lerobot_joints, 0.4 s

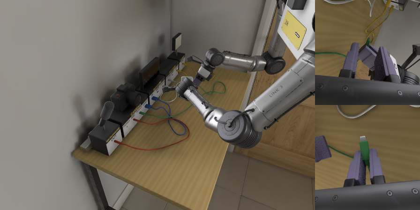R joints -9 12 -14 118 14 -73 27, 402 -167 854, 49 24 -84, -8 -95 -31, 11. L joints 35 18 -69 86 82 -35 39, 443 -104 885, 4 -87 -48, 3 -48 88, 30. Torso joints 531. Base. Camera 413 824 1493, 15 -77 -62, -98 -17 -2
{"right_j1.pos": -9.4, "right_j2.pos": 11.8, "right_j3.pos": -13.8, "right_j4.pos": 117.9, "right_j5.pos": 13.6, "right_j6.pos": -72.9, "right_j7.pos": 27.5, "right_grip.pos": 12, "left_j1.pos": 35.2, "left_j2.pos": 17.5, "left_j3.pos": -68.9, "left_j4.pos": 86.3, "left_j5.pos": 81.7, "left_j6.pos": -35.4, "left_j7.pos": 39.5, "left_grip.pos": 32, "t1.pos": 531.4, "forward.pos": 0.0, "left.pos": 0.0, "turn_left.pos": 0.0}

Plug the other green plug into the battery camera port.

{"right_j1.pos": -3.1, "right_j2.pos": 13.7, "right_j3.pos": -10.7, "right_j4.pos": 111.6, "right_j5.pos": 3.4, "right_j6.pos": -78.0, "right_j7.pos": 30.0, "right_grip.pos": 0, "left_j1.pos": 35.1, "left_j2.pos": 17.5, "left_j3.pos": -68.9, "left_j4.pos": 86.2, "left_j5.pos": 81.9, "left_j6.pos": -35.3, "left_j7.pos": 39.2, "left_grip.pos": 32, "t1.pos": 531.4, "forward.pos": 0.0, "left.pos": -0.1, "turn_left.pos": 0.0}
